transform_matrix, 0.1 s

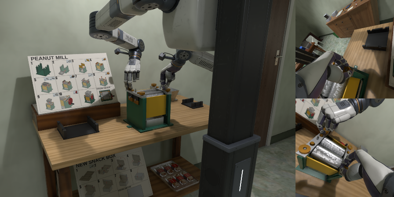R 351 -71 979, 1 2 -100, 100 -10 1, 1, tips 24 45 119, 23 55 123, 4 67 126, -10 41 57, -22 41 52. L 483 65 978, -1 -1 -100, 75 -67 0, 14, tips 27 -34 123, 25 -64 126, 4 -62 124, -10 -42 57, -22 -41 52. Base. Camera -585 644 1261, 81 -52 -28, -54 -84 1
right matrix: 0.098 0.995 0.009 0.351 0.995 -0.098 0.018 -0.071 0.019 0.007 -1.000 0.979; gripper: 0.001; thumb: 0.024 0.045 0.119; index: 0.023 0.055 0.123; middle: 0.004 0.067 0.126; ring: -0.010 0.041 0.057; little: -0.022 0.041 0.052
left matrix: 0.666 0.746 -0.010 0.483 0.746 -0.666 -0.012 0.065 -0.015 0.000 -1.000 0.978; gripper: 0.014; thumb: 0.027 -0.034 0.123; index: 0.025 -0.064 0.126; middle: 0.004 -0.062 0.124; ring: -0.010 -0.042 0.057; little: -0.022 -0.041 0.052
base: 0.000 0.000 0.000

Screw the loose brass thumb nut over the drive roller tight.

right matrix: 0.139 0.990 0.004 0.350 0.990 -0.139 0.007 -0.078 0.007 0.003 -1.000 0.979; gripper: 0.000; thumb: 0.020 0.067 0.108; index: 0.020 0.044 0.119; middle: 0.005 0.043 0.116; little: -0.021 0.041 0.051
left matrix: 0.692 0.722 -0.003 0.484 0.722 -0.692 -0.001 0.065 -0.002 -0.001 -1.000 0.979; gripper: 0.000; thumb: 0.010 -0.067 0.106; index: 0.020 -0.044 0.118; middle: 0.006 -0.048 0.118; ring: -0.011 -0.042 0.056; little: -0.022 -0.042 0.051
